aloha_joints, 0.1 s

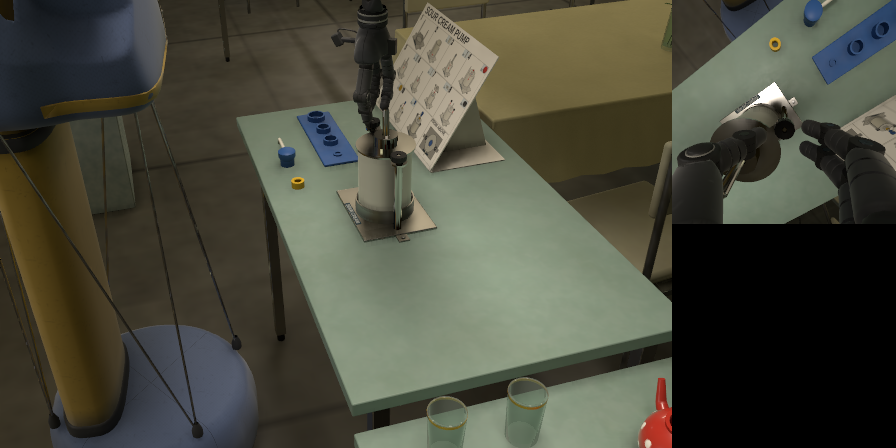R joints 103 30 -112 124 -71 0 122, 595 -84 210, 0 1 -100, 50 87 1, 43, tips 0 -34 176, 15 32 178, -15 32 178. Torso joints 787. Base. Camera 336 -1520 876, 10 83 -55, 99 -14 -3
[1.793, 0.524, -1.956, 2.169, -1.235, 0.005, 2.135, 0.29, 0.000, -0.034, 0.176, 0.015, 0.032, 0.178, -0.015, 0.032, 0.178, 0.787, 0.000, 0.000, 0.000]

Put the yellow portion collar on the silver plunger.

[1.880, 0.522, -1.970, 2.189, -1.217, 0.081, 1.993, 0.28, 0.000, -0.034, 0.176, 0.015, 0.032, 0.178, -0.015, 0.033, 0.178, 0.786, 0.000, 0.000, 0.000]
